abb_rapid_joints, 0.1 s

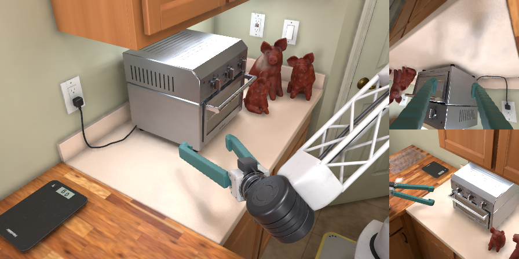R joints -61 18 107 114 -88 -54, 689 371 1067, 71 -62 -35, 66 76 0, 116. Torso joints 181. Camera 316 1033 1641, 45 -70 -56, -84 -54 0
MoveAbsJ [-61.5,17.7,106.9,113.5,-88.3,-53.7], vmax, fine, tool0;
g_MoveTo 115.7;
Set_torso [180.8];

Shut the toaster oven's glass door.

Stop;
